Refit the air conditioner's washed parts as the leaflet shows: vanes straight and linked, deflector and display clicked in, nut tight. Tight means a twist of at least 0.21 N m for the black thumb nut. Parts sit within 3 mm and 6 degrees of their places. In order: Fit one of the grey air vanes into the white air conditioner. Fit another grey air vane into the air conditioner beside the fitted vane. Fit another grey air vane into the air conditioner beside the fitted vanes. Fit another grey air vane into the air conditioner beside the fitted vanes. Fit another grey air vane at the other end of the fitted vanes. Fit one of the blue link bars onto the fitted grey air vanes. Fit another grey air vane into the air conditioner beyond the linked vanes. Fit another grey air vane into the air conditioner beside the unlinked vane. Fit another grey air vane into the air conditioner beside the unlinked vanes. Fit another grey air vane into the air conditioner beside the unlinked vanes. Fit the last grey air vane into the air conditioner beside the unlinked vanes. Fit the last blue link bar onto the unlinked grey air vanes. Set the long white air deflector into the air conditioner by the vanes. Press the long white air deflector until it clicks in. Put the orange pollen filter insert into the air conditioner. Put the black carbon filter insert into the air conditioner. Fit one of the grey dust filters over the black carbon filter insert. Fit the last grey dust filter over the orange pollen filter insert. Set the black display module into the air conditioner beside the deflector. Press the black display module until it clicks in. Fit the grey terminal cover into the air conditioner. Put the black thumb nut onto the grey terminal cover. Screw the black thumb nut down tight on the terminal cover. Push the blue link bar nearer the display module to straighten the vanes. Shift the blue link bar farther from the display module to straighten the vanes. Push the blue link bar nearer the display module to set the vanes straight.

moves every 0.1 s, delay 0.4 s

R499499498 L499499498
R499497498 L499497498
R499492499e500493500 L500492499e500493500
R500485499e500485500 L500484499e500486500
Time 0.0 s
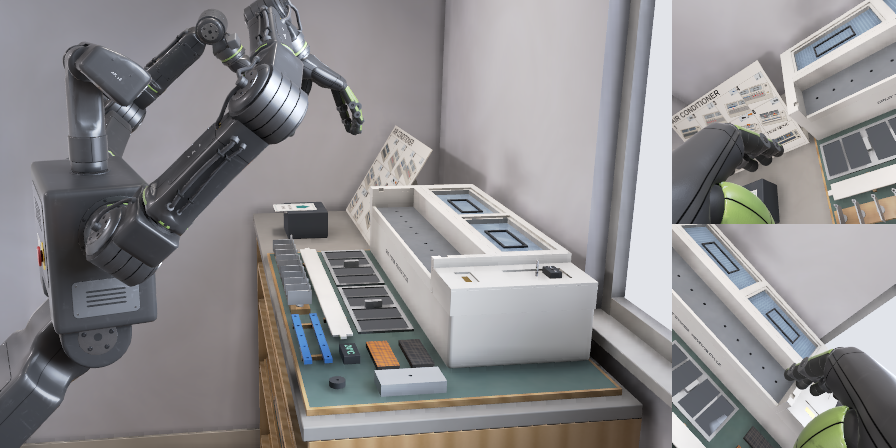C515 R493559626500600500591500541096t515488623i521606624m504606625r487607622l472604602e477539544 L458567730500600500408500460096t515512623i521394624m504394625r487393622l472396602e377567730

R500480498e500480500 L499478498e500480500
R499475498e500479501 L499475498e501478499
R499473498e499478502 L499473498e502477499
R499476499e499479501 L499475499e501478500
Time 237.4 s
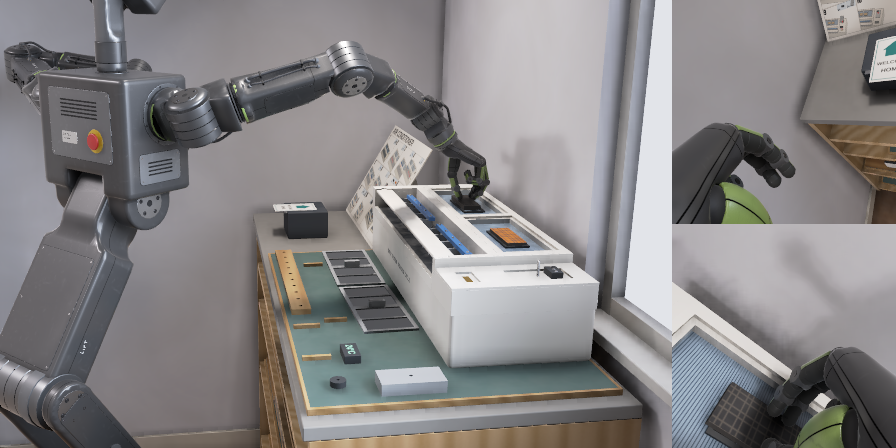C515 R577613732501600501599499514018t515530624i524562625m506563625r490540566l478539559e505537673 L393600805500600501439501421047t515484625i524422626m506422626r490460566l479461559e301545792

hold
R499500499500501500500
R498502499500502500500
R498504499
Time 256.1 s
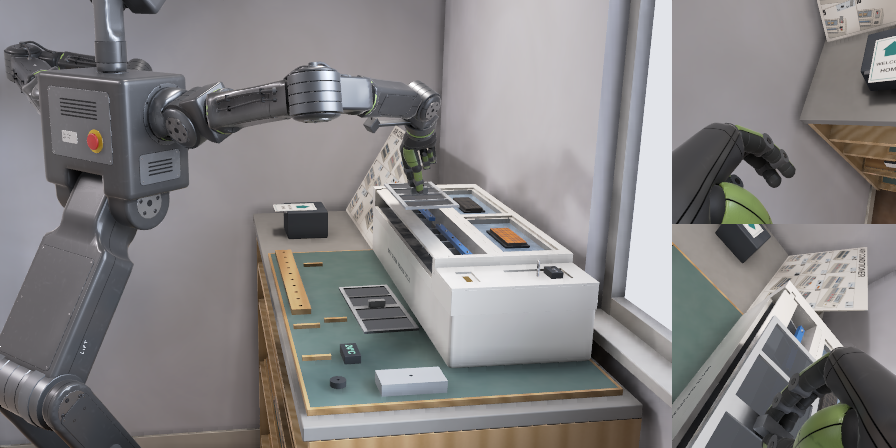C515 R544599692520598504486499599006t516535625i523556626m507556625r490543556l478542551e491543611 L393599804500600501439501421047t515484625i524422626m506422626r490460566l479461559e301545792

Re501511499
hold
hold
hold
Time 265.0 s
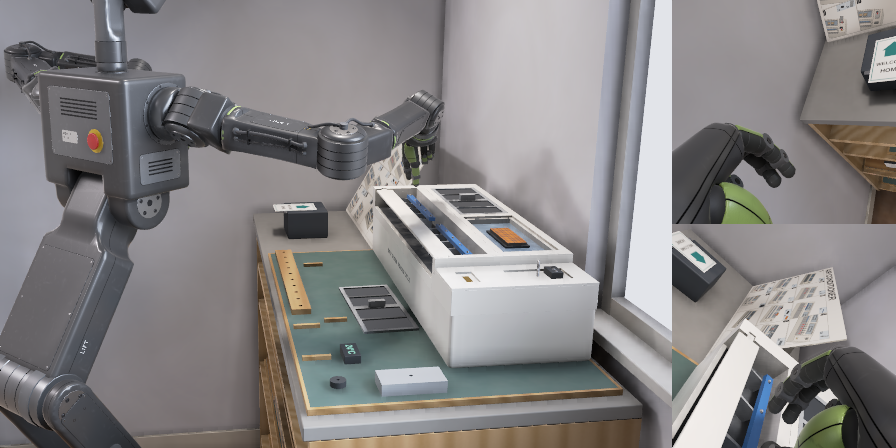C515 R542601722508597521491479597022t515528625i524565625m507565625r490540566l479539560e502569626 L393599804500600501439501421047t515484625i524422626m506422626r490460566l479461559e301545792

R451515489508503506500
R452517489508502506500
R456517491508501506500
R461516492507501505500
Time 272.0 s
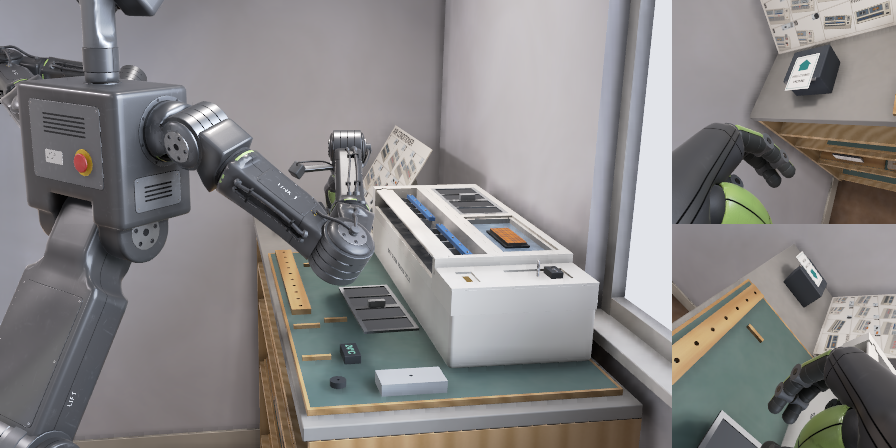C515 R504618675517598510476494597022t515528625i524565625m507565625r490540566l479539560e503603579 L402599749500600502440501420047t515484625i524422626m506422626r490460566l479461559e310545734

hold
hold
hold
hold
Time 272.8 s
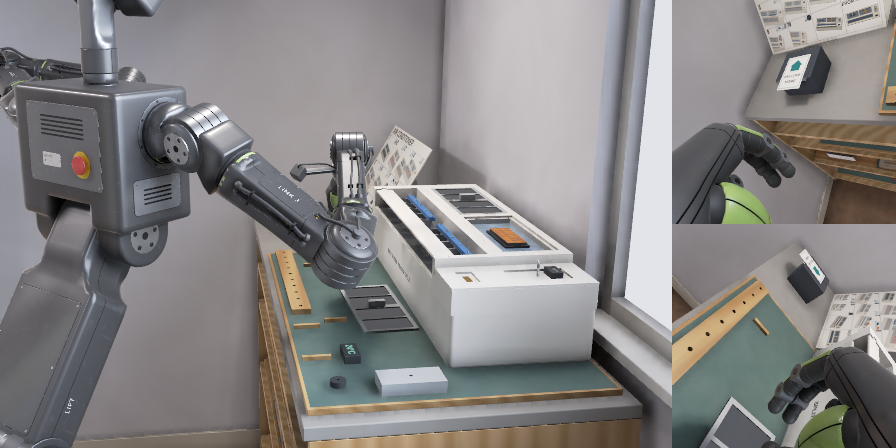C515 R505618669517598510476494597022t515528625i524565625m507565625r490540566l479539560e504603573 L403599742500600501440501420047t515484625i524422626m506422626r490460566l479461559e311545728

R509496494
R516509490499501500500
R520525488498502499500
R521534487498503499500
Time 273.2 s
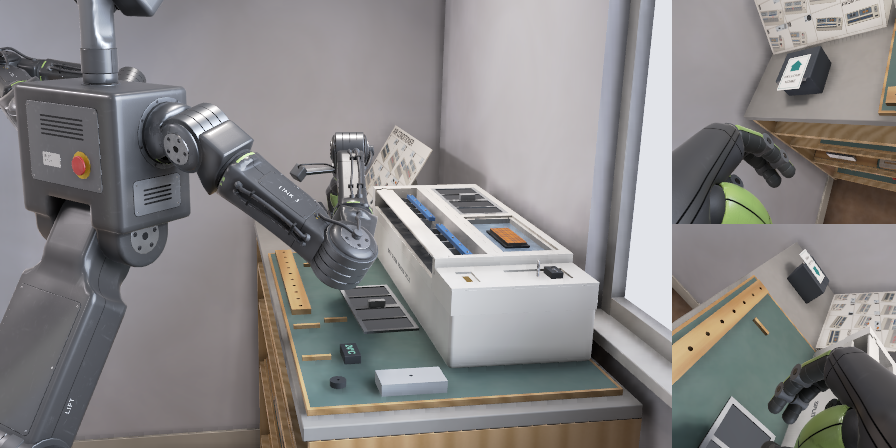C515 R505618669517598510476494597022t515528625i524565625m507565625r490540566l479539560e504603573 L403599743500600501440501420047t515484625i524422626m506422626r490460566l479461559e311545728

R520537488498502499500
R517538490498502499500
R514537492498502499500
R508530494
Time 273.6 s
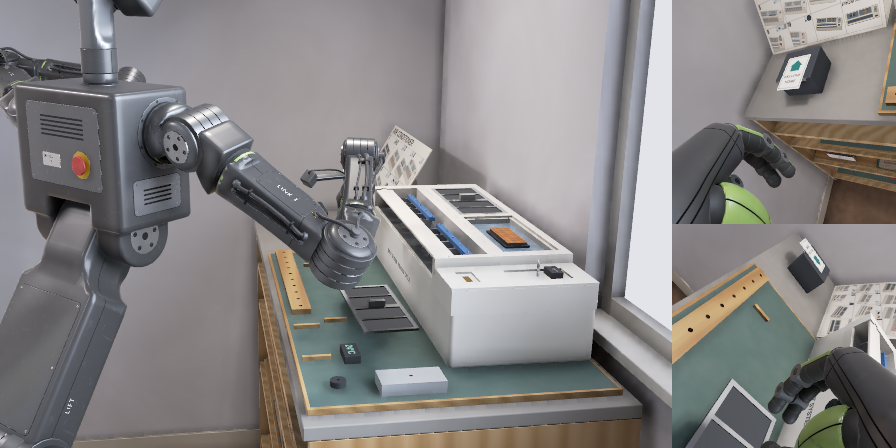C515 R510621666517598509477495597022t515528625i524565625m507565625r490540566l479539560e503602569 L403599742500600501440501420047t515484625i524422626m506422626r490460566l479461559e311545728

R503520497499501500500e493509500
R501509499
R500502499
hold
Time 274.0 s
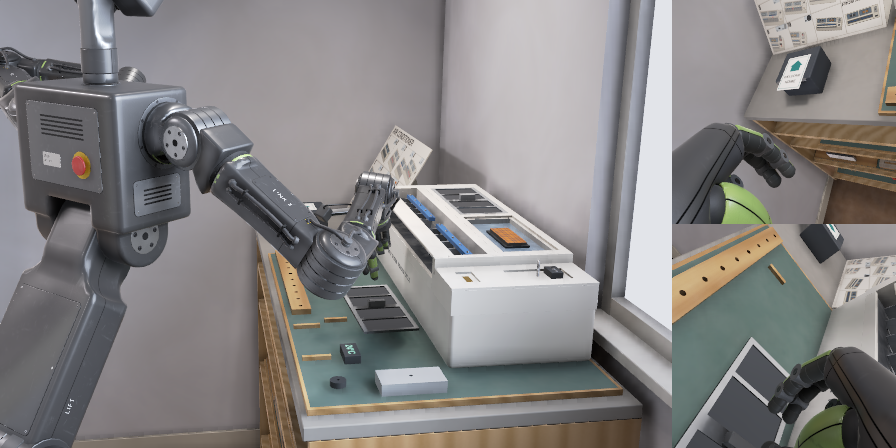C515 R520640661519598504480499598022t515528625i524565625m507565625r490540566l479539560e499604565 L403599742500600501440501420047t515484625i524422626m506422626r490460566l479461559e311545728

hold
hold
hold
R500507499501500499500
R500514499t500506500i499496500m500495500
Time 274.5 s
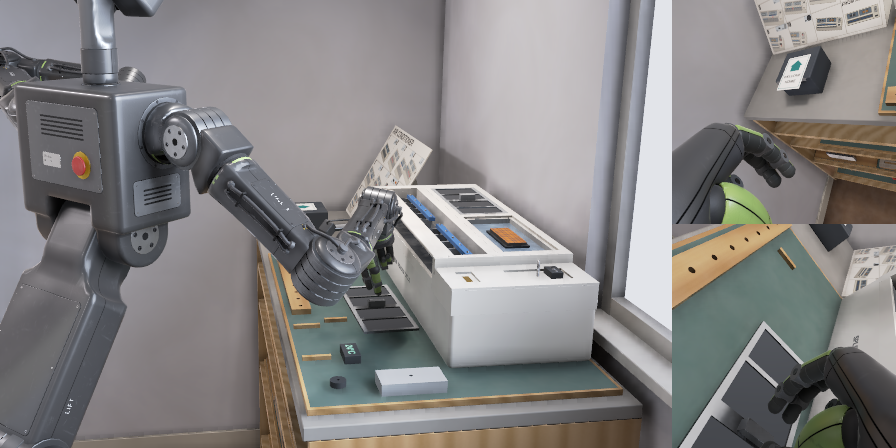C515 R521645660519598503481500598022t515528625i524565625m507565625r490540566l479539560e497607565 L403599742500600501440501420047t515484625i524422626m506422626r490460566l479461559e311545728

R499517499501500499500
R500514499t500506500i500495500m500495500
R500509499t500505500i500496500m500495500
Rt500505500i500496500m500498500
Rt500500499i500495500m500501500
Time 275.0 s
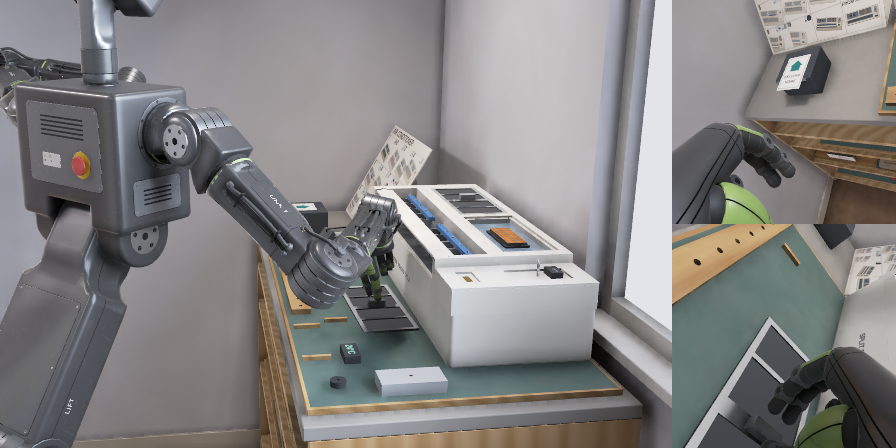C515 R521650660519598504481499598017t515531625i524563625m507562625r490540566l479539560e496608564 L403599742500600501440501420047t515484625i524422626m506422626r490460566l479461559e311545728

R499498499t500505498i500498499m499497499
R498489499t501514495i499495498m499493497r500500498l500501498
R496477499t502522492i498492496m499490495r500500497l500500497
R493462498500501500500t502523491i498491496m500489495r500500497l501500497
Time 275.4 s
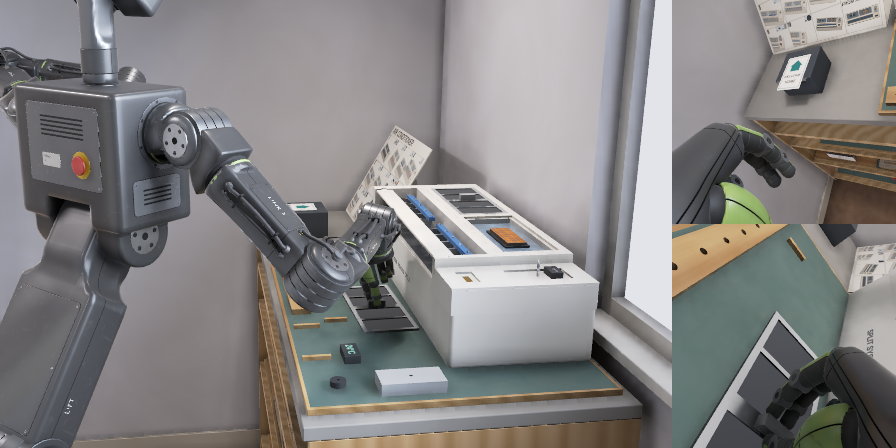C515 R521653660520598505481499598009t515535625i524559626m507559626r490540566l479539560e494609564 L403599742500600501440501420047t515484625i524422626m506422626r490460566l479461559e311545728

R491450498i498490496r500500497l501500497
R492445498t502521492r500500497
R495445497r500500497l500500498e515482503
R502445497500501500500r500500497l500500498
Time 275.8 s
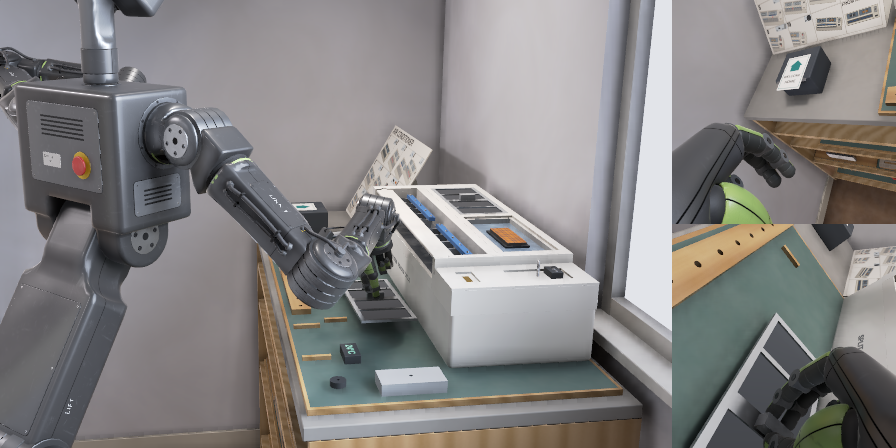C515 R520646660520598505482499598007t515536624i524558625m506558625r490540564l479539557e495607564 L403599742500600501440501420047t515484625i524422626m506422626r490460566l479461559e311545728

R510446498
R520450498m498489495r500501497l500501498
R529455498500501501500
R538463499
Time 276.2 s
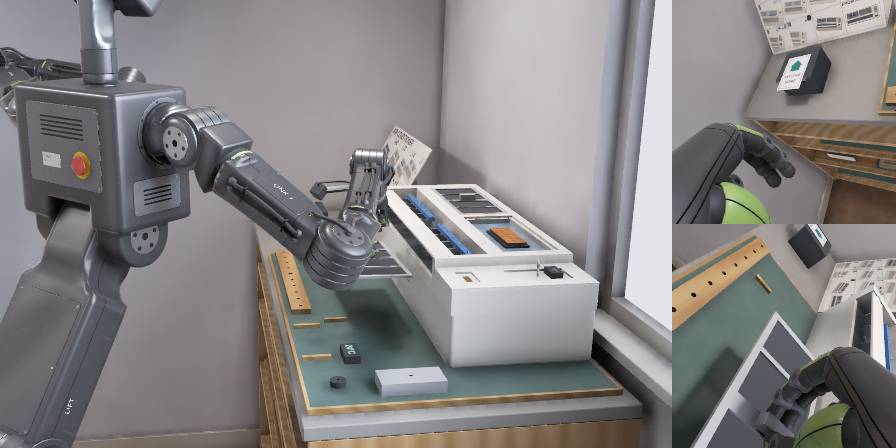C515 R518623659520598505482499598007t515537624i524558625m507558625r490540560l479539555e501599563 L403599742500600501440501420047t515484625i524422626m506422626r490460566l479461559e311545728

R544472500r500501499l500501499
R550481500
R552489500500501500500
R553496500r499501499l500501499
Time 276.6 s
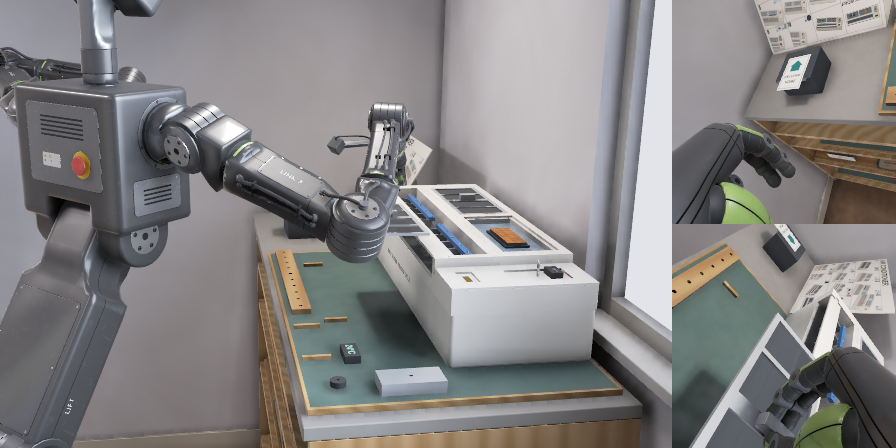C515 R528603659520598504484499599007t515537624i523558625m506558625r490541557l479540552e509590568 L403599742500600501440501420047t515484625i524422626m506422626r490460566l479461559e311545728

R553501500500501499500
R553506501
R552511501
R549516501
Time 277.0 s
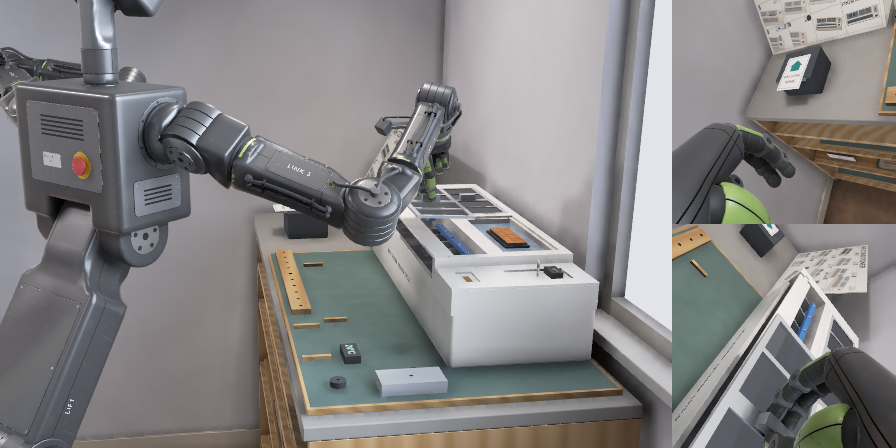C515 R547596659519598504484499599007t515537624i523558625m506558625r490541557l478541551e514585577 L403599742500600501440501420047t515484625i524422626m506422626r490460566l479461559e311545728

R546519500500501498500
R534519500
R521518500499501499500
R510511500
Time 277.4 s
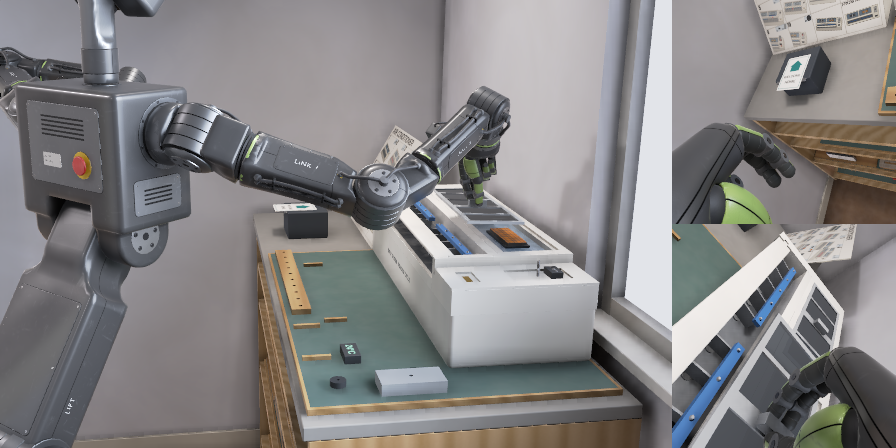C515 R573600660518598504484498599007t515537624i523558625m506558625r490542556l478542551e518582591 L403599742500600501440501420047t515484625i524422626m506422626r490460566l479461559e311545728

hold
R499499499
R499499499500500499500
hold
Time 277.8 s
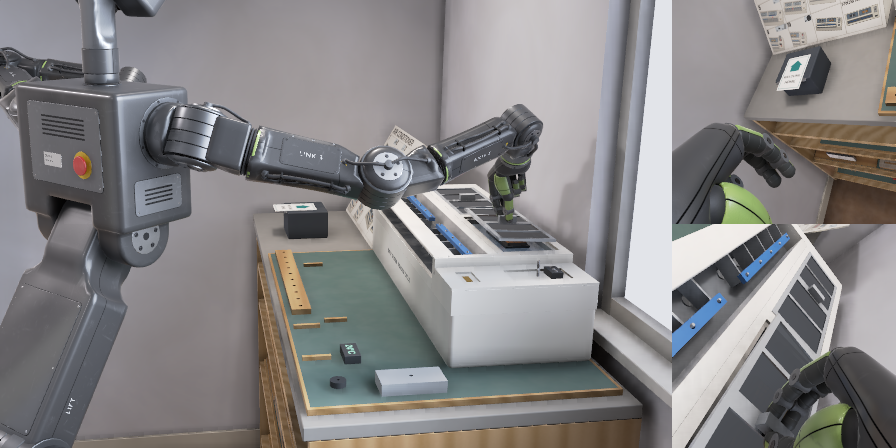C515 R587608661518598504485499599007t515537624i523558625m506558625r490542556l478542551e520577603 L403599742500600501440501420047t515484625i524422626m506422626r490460566l479461559e310545728

hold
R497499499501499499500
R497499499502498498500
R497500498502497498500
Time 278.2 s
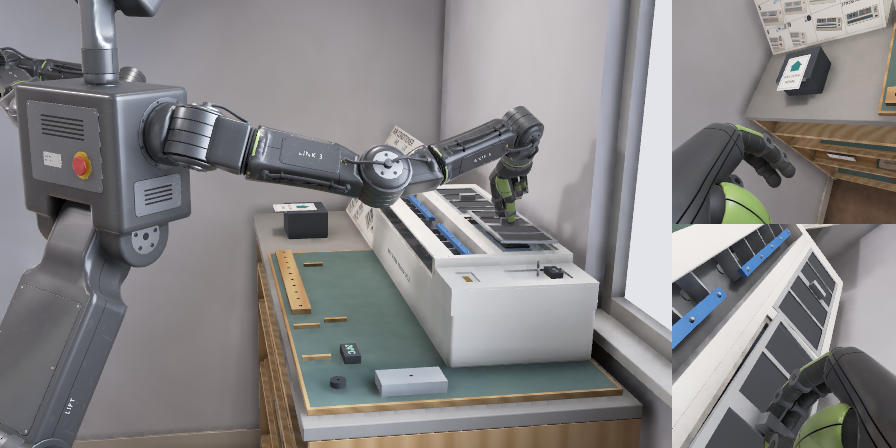C515 R587608661520598504485499599007t515537624i523558625m506558625r490542556l478542551e520576604 L403599742500600501440501420047t515484625i524422626m506422626r490460566l479461559e310545728

R497501498502497498500
R498500499
hold
Rt501521493r500501500
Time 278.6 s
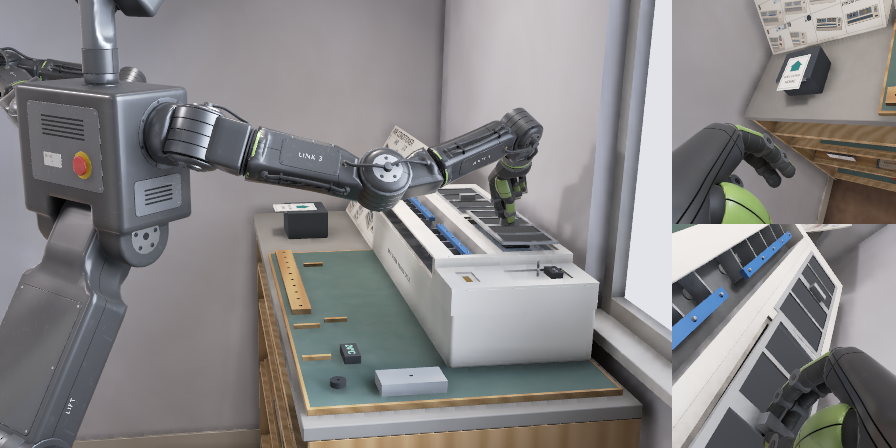C515 R587609661521598506483498599007t515537624i523558625m506558625r490542556l478542551e519578603 L403599742500600501440501420047t515484625i524422626m506422626r490460566l479461559e310545728

hold
hold
hold
hold
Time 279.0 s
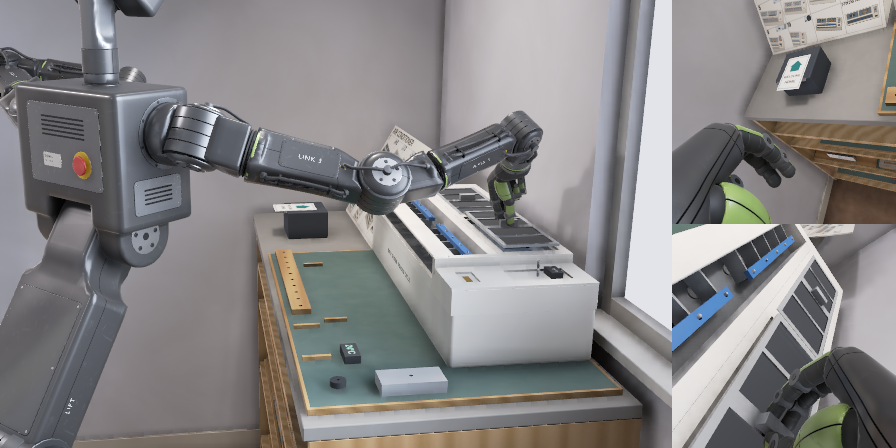C515 R587609661522597508481497598007t515537624i523558625m506558625r490542556l478542551e519579601 L403599742500600501440501420047t515484625i524422626m506422626r490460566l479461559e310545728

R498498500
hold
R498498499
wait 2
R499499500499500498500
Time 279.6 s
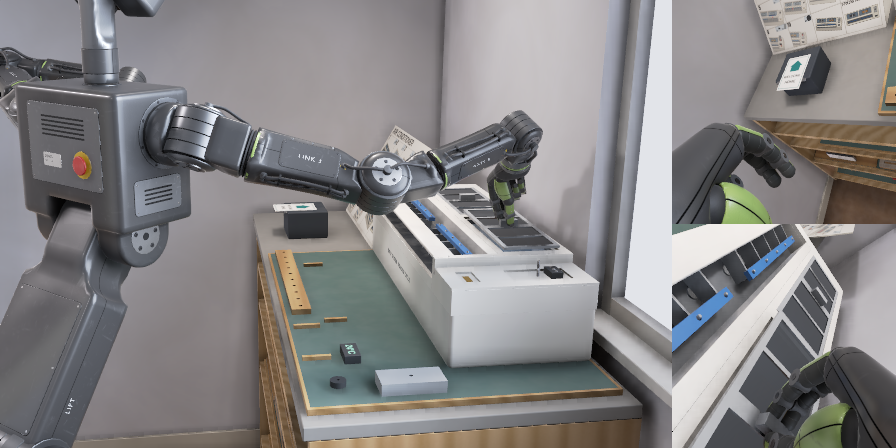C515 R587609661522597508481497598007t515537625i523558625m506558625r490543556l478542551e519579602 L403599742500600501440501420047t515484625i524422626m506422626r490460566l479461559e310545728

R499500500498500497500
R498500499497501497500
R498500499497501497500
R499501499
R499502499
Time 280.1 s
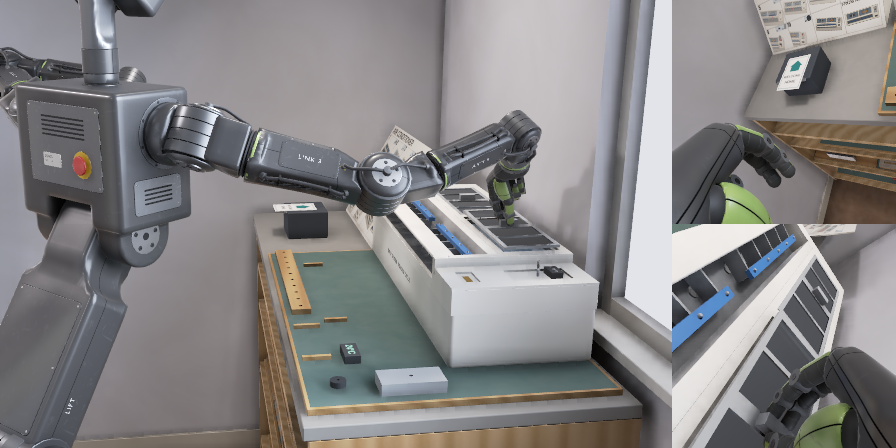C515 R587609661524597506481498598007t515537625i523558625m506558625r490543556l478542551e519579601 L403599742500600501440501420047t515484625i524422626m506422626r490460566l479461559e310545728

R497501501
R496500502t500521492
R497499501500500501500
R498500500501500502500
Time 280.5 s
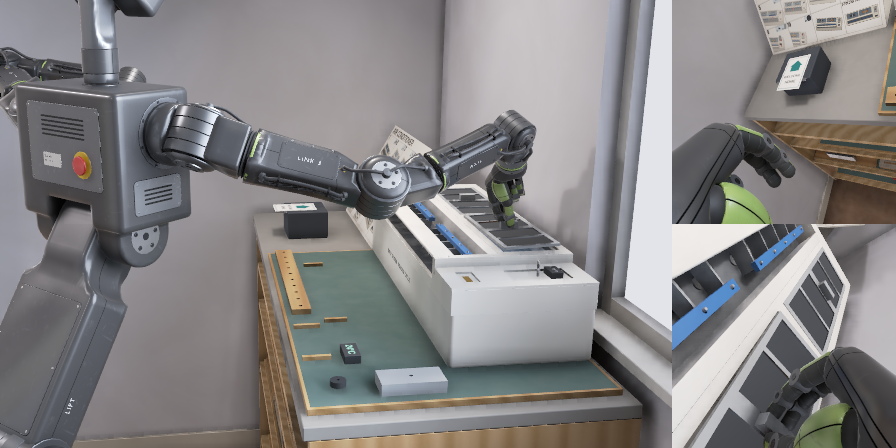C515 R587610660527596503482502598007t515537625i523558625m506558625r490543556l478542551e519580600 L403599742500600501440501420047t515484625i524422626m506422626r490460566l479461559e310545728

R499501499501500503500
R500501499501500503500
R499500499
hold
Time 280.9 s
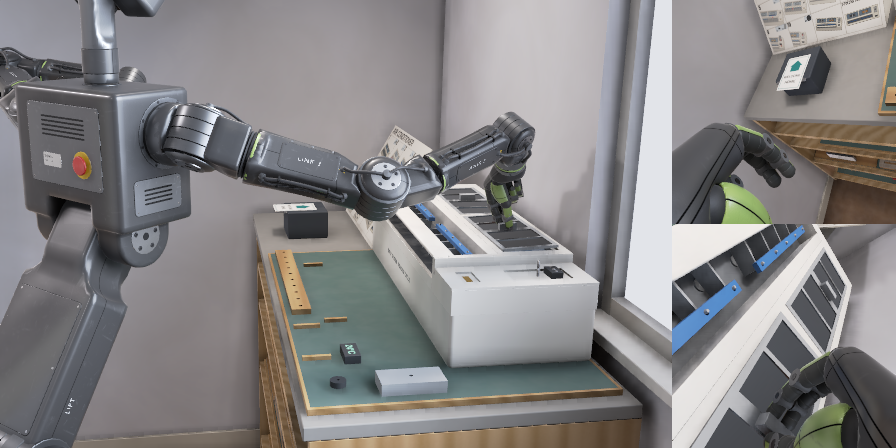C515 R586611661526596503482502598007t515537625i523558625m506558625r490543556l478542551e519581600 L403599742500600501440501420047t515484625i524422626m506422626r490460566l479461559e310545728

hold
hold
Rt501516494i499493498m500492496
R499500500t500505498i500497499m500497498
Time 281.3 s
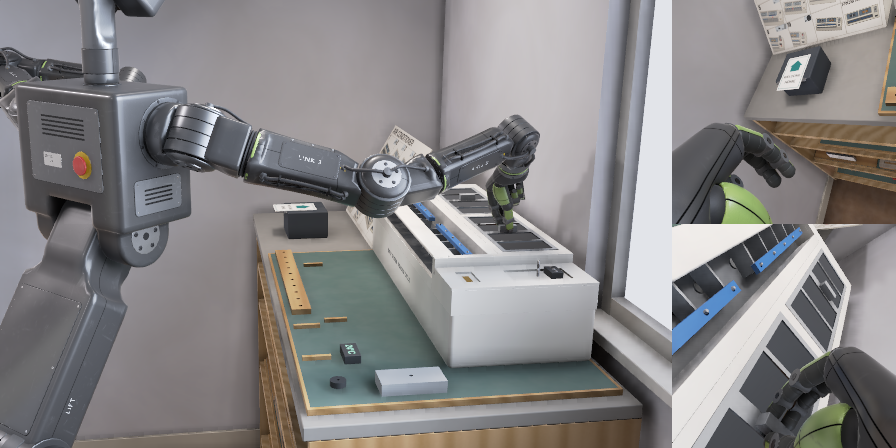C515 R586612661523597504482500598007t515537625i523558625m506558625r490543556l478542551e519580601 L403599742500600501440501420047t515484625i524422626m506422626r490460566l479461559e310545728

Rt500499500i500501500m500501500
Rt500497500i500503500m500503500
Rt500496500i500505500m500505500
R498496499t500497500i500503500m500502500r500499502l500499501
R497488498t500492500i500509500m500507500
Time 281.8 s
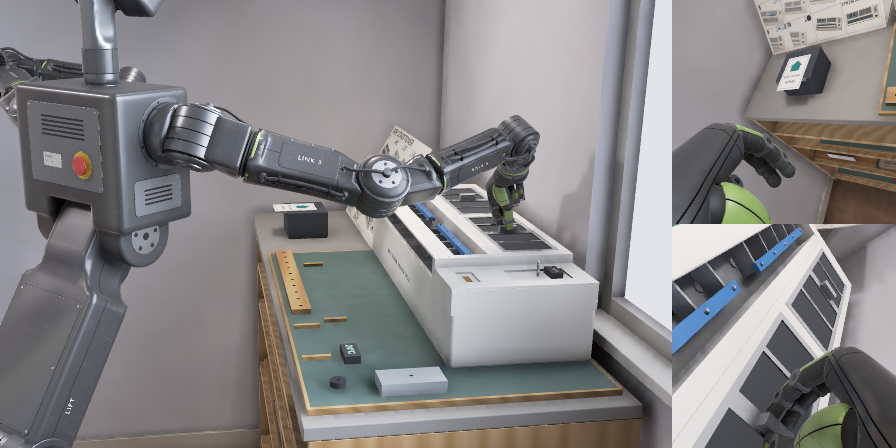C515 R587612661523597504482500598008t515535625i524559625m506558625r490543556l478542551e519580601 L403599742500600501440501420047t515484625i524422626m506422626r490460566l479461559e310545728

R494480496t500482499i500519500m500518500r500498506l501497503
R482479486500500501500t500476499i500524500m500523500r500500504l501499504
R468484475500501502500i500516500r500499503l501499503
R460491469500501503500t500490500r500500502l500500502
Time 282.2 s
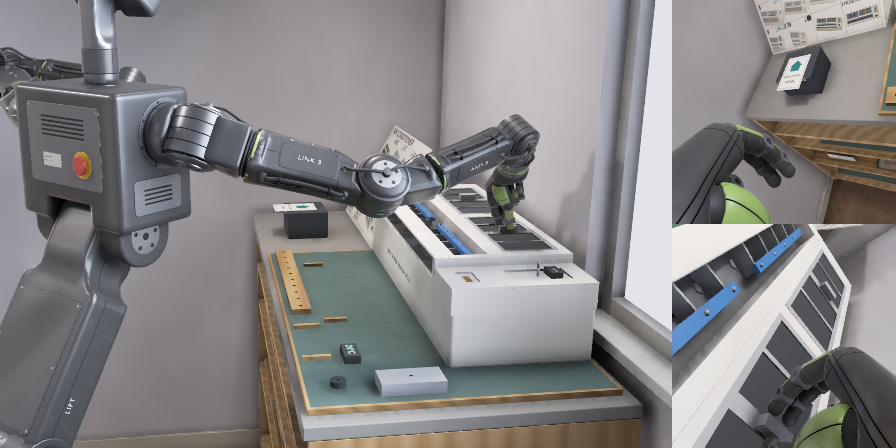C515 R586612661523597504482500598016t515532625i524563625m506562625r490542556l478542551e519580602 L403599742500600501440501420047t515484625i524422626m506422626r490460566l479461559e310545728

R458496468500500504500i500501500m500503500r500500502l500500502
R460499469499500504500r500500502
R461502472499500504500r500500502l501500502
R461503474500499504500r500500502e481509464
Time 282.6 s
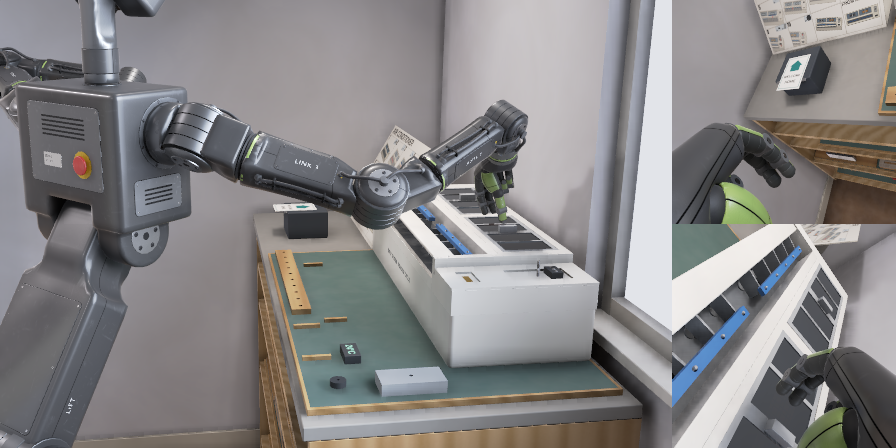C515 R577604653522598504483500599063t515508624i524587625m506585625r490541562l478540555e518582591 L403599742500600501440501420047t515484625i524422626m506422626r490460566l479461559e310545728

R460505472500500504500r500500502l500500502e477524475
R460508469499500504500l500500502e474530479
R459509468499500504500r500499501
R459512468499501504500
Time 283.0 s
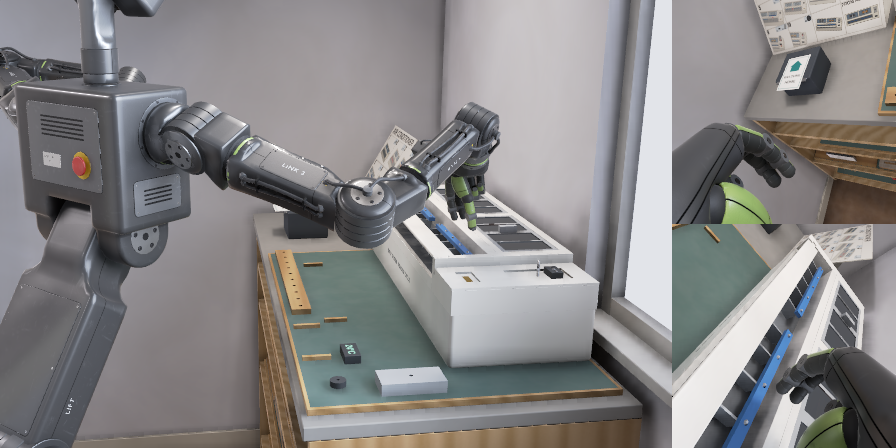C515 R560604640517598503483500599066t515506624i524587625m506587625r490541564l479539557e512583568 L403599742500600501440501420047t515484625i524422626m506422626r490460566l479461559e310545728

R460514468499501504500
R461516469499500504500
R461519470499500504500e460518478
R462523471500500504500e457512475
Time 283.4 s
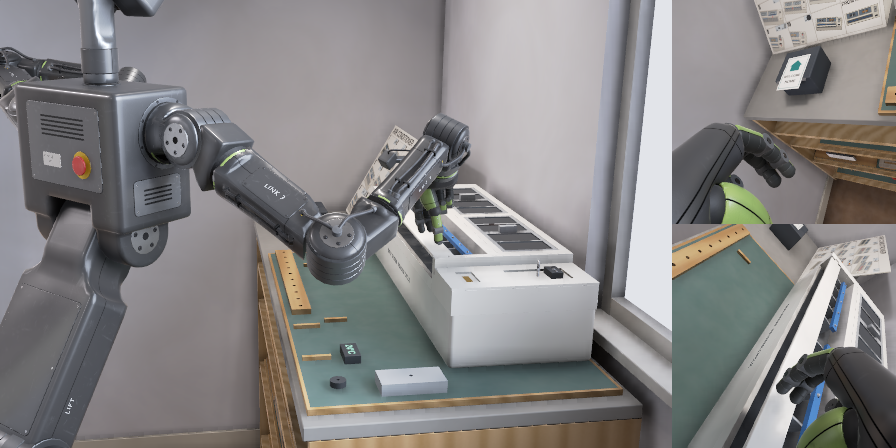C515 R543608627513599503483499599066t515506624i524587625m506587625r490540566l478539559e501596558 L403600742500600501440501420047t515484625i524422626m506422626r490460566l479461559e311545728

R464526472500500504500e454512479
R467531474499500504500
R470535476499500504500
R475539481499500504500
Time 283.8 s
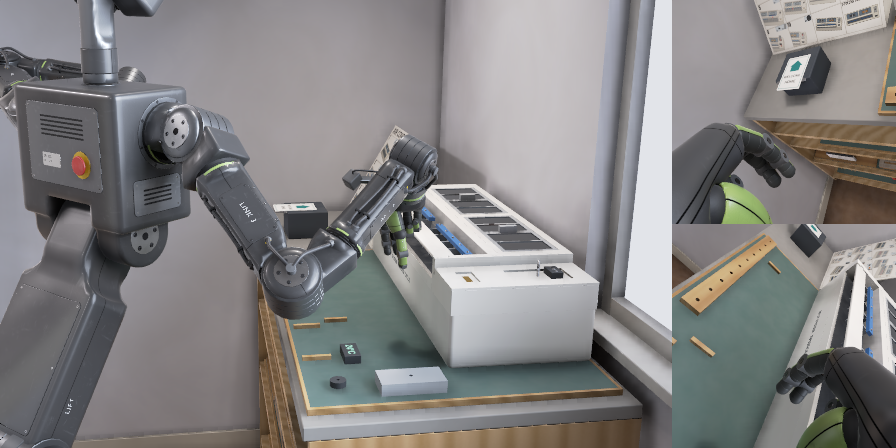C515 R526616613508600502484499599066t515506624i524587625m506587625r490540566l478539560e485607551 L403599742500600501440501420047t515484625i524422626m506422626r490460566l479461559e311545728

R482543486499500503500
R488540491500500502500
R493531495500500502500
R497518498
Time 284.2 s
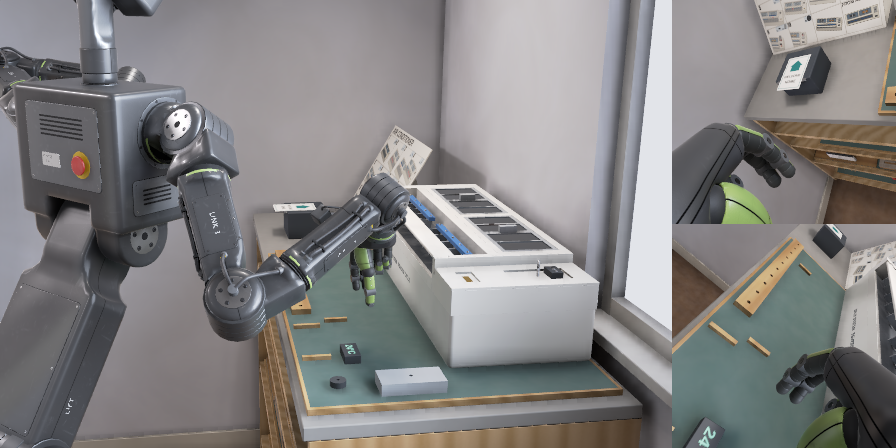C515 R512631602503600502485499599066t515506624i524587625m506587625r490540566l478539560e464613544 L403599742500600501440501420047t515484625i524422626m506422626r490460566l479461559e311545728

R499507499
hold
R501499500
hold
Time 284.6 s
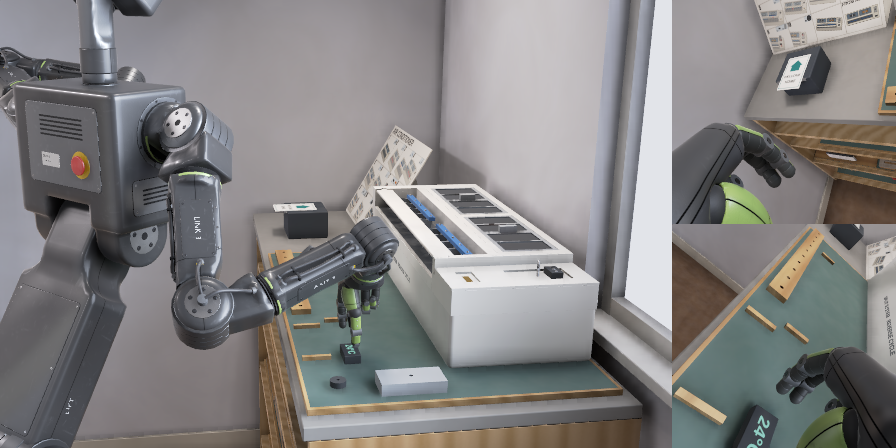C515 R508646598499600501485499599066t515506624i524587625m506587625r490540566l478539560e451617544 L403599742500600501440501420047t515484625i524422626m506422626r490460566l479461559e311545728

R500502500499501500500
R500508500498502501500
R500512500
R500512500t500501500i500498500m500499500
R499509500t500510500i500494500m500495500
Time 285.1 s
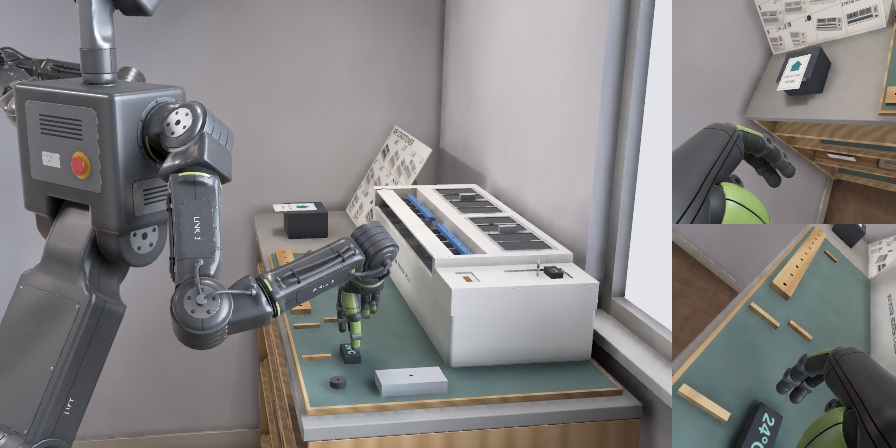C515 R508647598499600501485499599066t515506624i524587625m506587625r490540566l478539560e451617545 L403599742500600501440501420047t515484625i524422626m506422626r490460566l479461559e311545728

hold
R500501500t500504500i500495500m500495500
Rt500498500i500499500m500495500
Rt501500500m500499500
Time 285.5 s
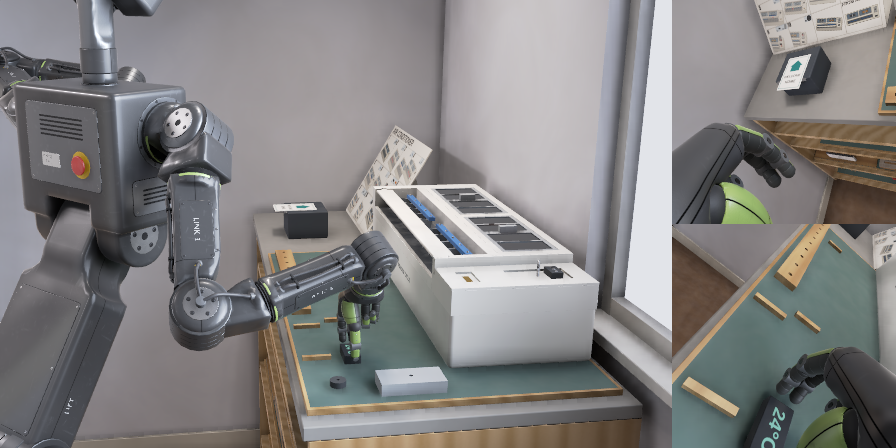C515 R508652598498600499487500599064t515507624i524586625m506587625r490540566l478539560e450618545 L403599742500600501440501420047t515484625i524422626m506422626r490460566l479461559e311545728

Rt501511499i500496500m500497499r500500498l501500499
R500494500t501520497i499492499m500494498r500500497l501500497
R501485500t501523496i499490499m500491498r500500497
R508473501t501521496i499489499r500500497l501500497
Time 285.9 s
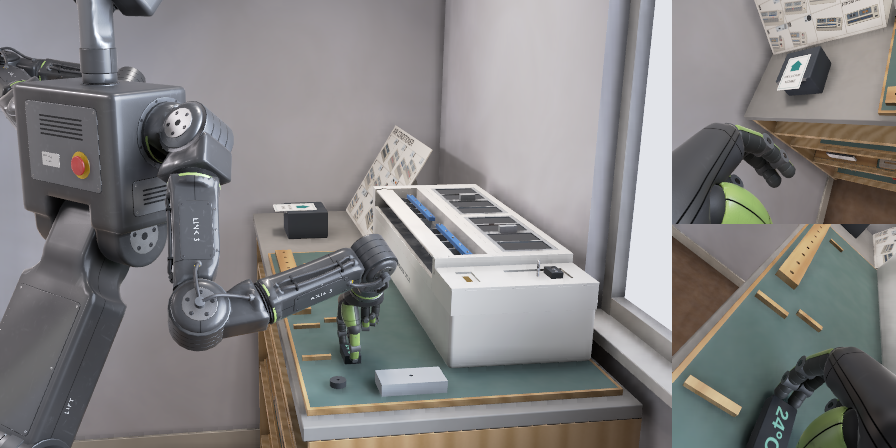C515 R508653598499600499487500599055t515511624i524581625m506581626r490540566l478539560e450618545 L403599742500600501440501420047t515484625i524422626m506422626r490460566l479461559e311545728

R518464501t501522496i499487499m500488498r500500497
R526461502r500500497l500500498
R531461502m500489498r500500497l500500498e542481495
R534463502e543473493
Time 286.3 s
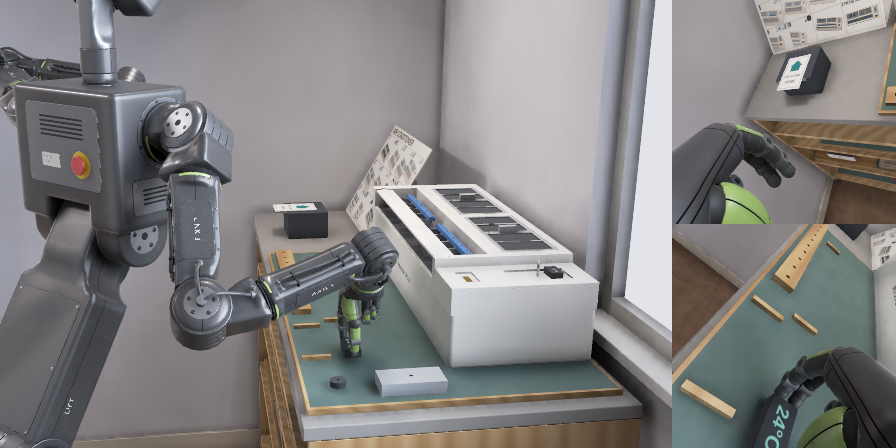C515 R508649598499600500487500599051t515515624i523581625m506581625r490540563l479539557e450617545 L403599742500600501440501420047t515484625i524422626m506422626r490460566l479461559e311545728

R536465503i499489498r500501497l500501498e542474498
R537466503e541476504
R538467503t502521496m500490498l500501498
R539469503500500499500
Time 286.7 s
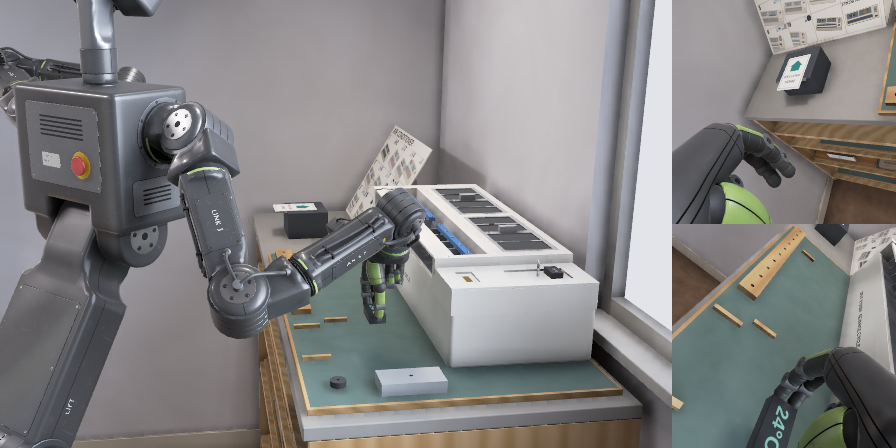C515 R520632599499600500486500599050t515515624i523580625m506580625r490540560l479540554e465612543 L403599742500600501440501420047t515484625i524422626m506422626r490460566l479461559e311545728

R541471503r500501499l500501499
R542477503
R543485503
R535497502r499502499
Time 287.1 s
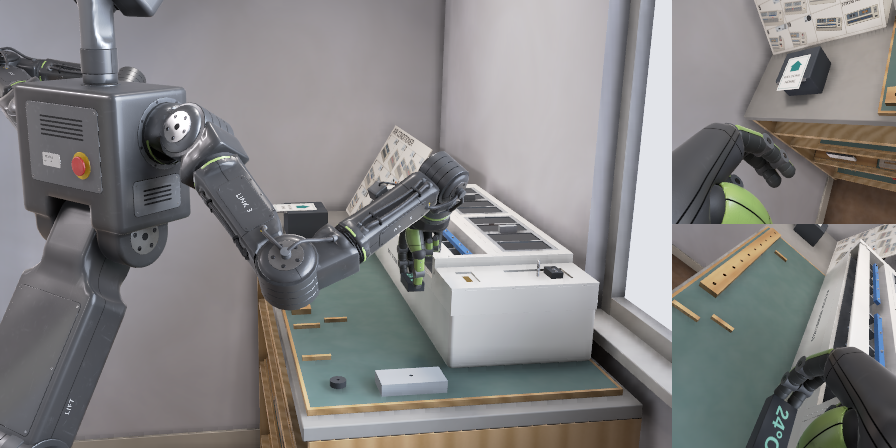C515 R537618600498600500486500599051t515515624i523580625m506580625r490541557l478541552e483600544 L403599742500600501440501420047t515484625i524422626m506422626r490460566l479461559e311545728

R520509500
R507512500
R501505500
hold
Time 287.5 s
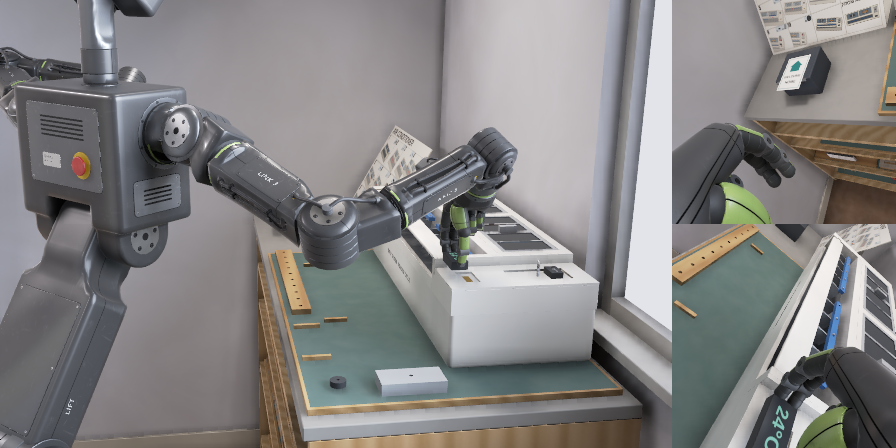C515 R556610602498600500486500599051t515515624i523580625m506580625r490541557l478542551e498586549 L403599742500600501440501420047t515484625i524422626m506422626r490460566l479461559e311545728

hold
hold
hold
hold
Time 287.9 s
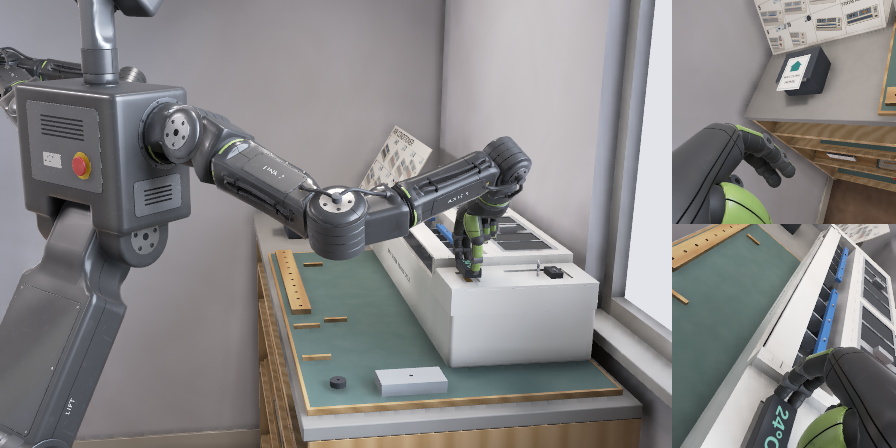C515 R559614602499600500486500599051t515515624i523580625m506580625r490543556l478542551e501583551 L403599742500600501440501420047t515484625i524422626m506422626r490460566l479461559e311545728

R499499501
hold
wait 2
R497499499501500499500
R496499498
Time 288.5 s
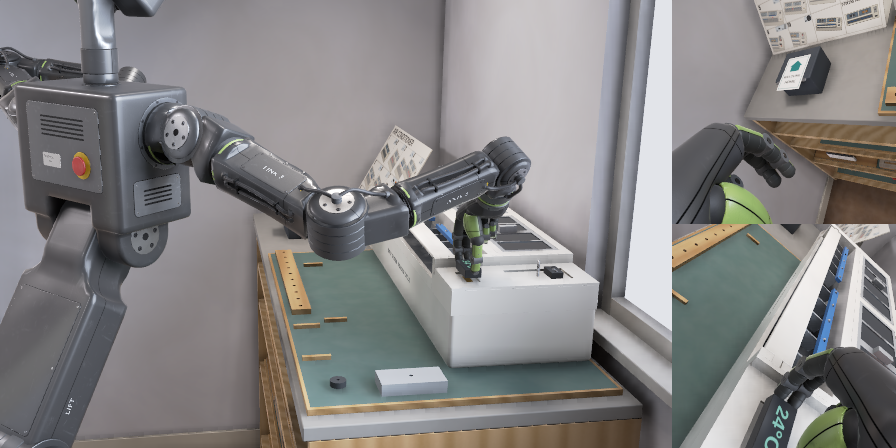C515 R559614602499600500486500599051t515515624i523580625m506580625r490543556l478542551e501583551 L403599742500600501440501420047t515484625i524422626m506422626r490460566l479461559e311545728

R497499498501500499500
hold
hold
hold
R499501500499500499500
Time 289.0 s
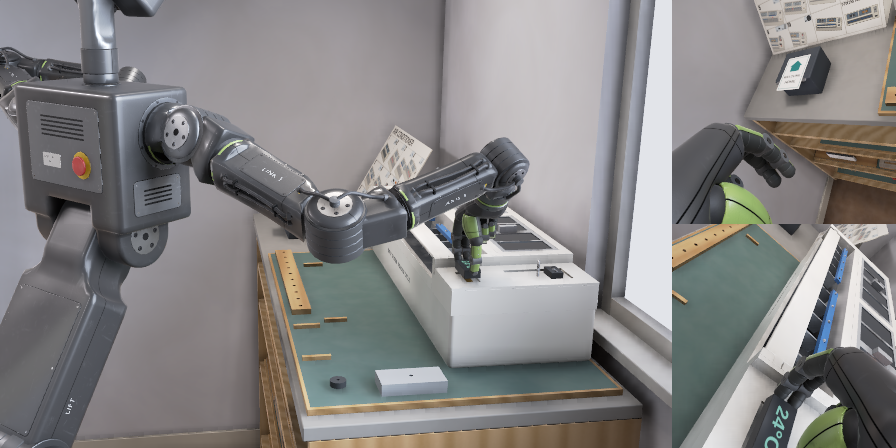C515 R559614602500600501486499599051t515515624i523580625m506580625r490543556l478542551e500584550 L403599742500600501440501420047t515484625i524422626m506422626r490460566l479461559e311545728

R499503501498500499500
R499504501498500500500
R499504500
hold
hold
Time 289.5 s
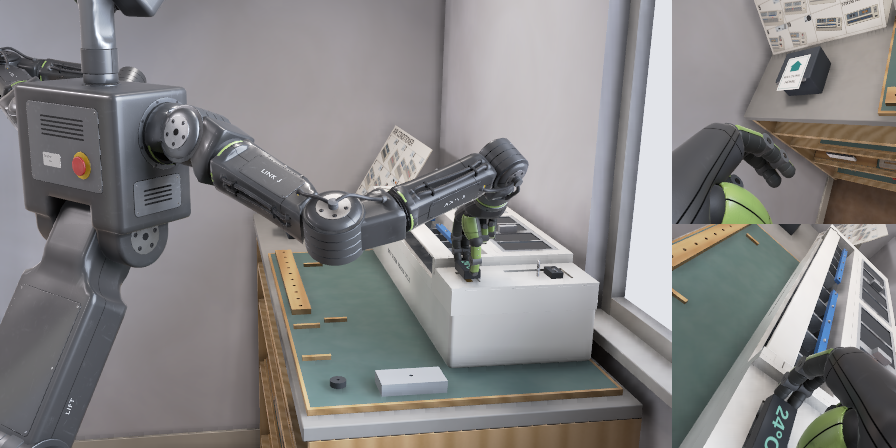C515 R559614602501600501486499599051t515515624i523580625m506580625r490543556l478542551e500585550 L403599742500600501440501420047t515484625i524422626m506422626r490460566l479461559e311545728

hold
R499500500t501511499i500495500m500495499
Rt499500500i500499500m500499500
Rt500498500i500502500m500502500
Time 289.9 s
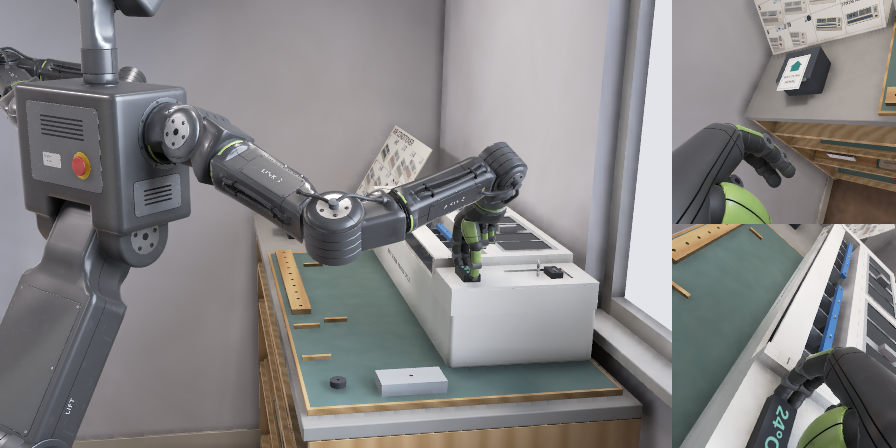C515 R559616602501600499486501599051t515515624i523580625m506580625r490543556l478542551e500585550 L403599742500600501440501420047t515484625i524422626m506422626r490460566l479461559e311545728

Rt500496500i500504500m500504500
R499499500t500493500i500507500m500507500r500499502l500499501
R499498500m500505500r501497503l500500503
R498495500t500497500i500502500m500502500r500498506l500499503
